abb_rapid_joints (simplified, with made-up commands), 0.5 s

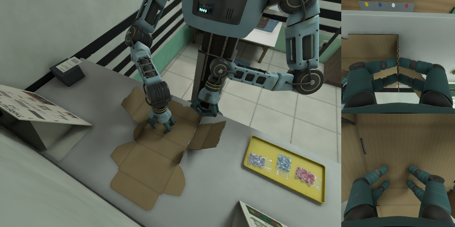R joints 47 11 -63 73 46 -90 -41, 488 -41 18, 0 0 -100, -3 100 0, 40, tips 19 -28 131, 19 28 131, -19 28 131, -19 -28 131. L joints 24 38 -67 127 12 -91 -17, 366 99 41, 42 1 -91, -2 100 0, 0, tips 19 6 108, 19 -7 108, -19 -7 108, -19 6 107. Torso joints 792. Base. Camera 793 179 653, -50 -28 -82, -48 88 -1
T_ROB_R: MoveAbsJ [47.5,11.2,-62.8,72.5,45.6,-90.5,-41.0], v10, fine, tool0;
T_ROB_R: g_MoveTo 40.1;
T_ROB_R: Set_thumb [18.6,-28.3,131.3];
T_ROB_R: Set_index [18.6,27.9,131.3];
T_ROB_R: Set_middle [-18.6,28.0,131.4];
T_ROB_R: Set_ring [-18.6,-28.3,131.4];
T_ROB_L: MoveAbsJ [23.6,38.2,-67.5,126.8,12.2,-90.7,-17.0], v10, fine, tool0;
T_ROB_L: g_MoveTo 0.0;
T_ROB_L: Set_thumb [18.6,5.9,107.7];
T_ROB_L: Set_index [18.6,-6.9,107.7];
T_ROB_L: Set_middle [-18.6,-6.7,107.7];
T_ROB_L: Set_ring [-18.6,6.0,107.4];
Set_torso [791.5];
Set_base [0.0,0.0,0.0];

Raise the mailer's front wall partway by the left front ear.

T_ROB_R: MoveAbsJ [47.1,10.6,-63.2,70.5,45.4,-89.3,-41.6], v20, fine, tool0;
T_ROB_R: g_MoveTo 44.4;
T_ROB_R: Set_thumb [18.6,-29.8,131.1];
T_ROB_R: Set_index [18.6,31.7,132.1];
T_ROB_R: Set_middle [-18.6,32.0,132.0];
T_ROB_R: Set_ring [-18.6,-29.2,132.0];
T_ROB_L: MoveAbsJ [26.1,37.6,-65.9,125.9,12.5,-90.6,-18.3], v30, fine, tool0;
T_ROB_L: Set_thumb [18.6,-2.4,100.4];
T_ROB_L: Set_index [18.6,6.1,95.6];
T_ROB_L: Set_middle [-18.6,6.2,95.7];
T_ROB_L: Set_ring [-18.6,-6.9,96.4];
Set_base [-0.1,0.0,0.0];
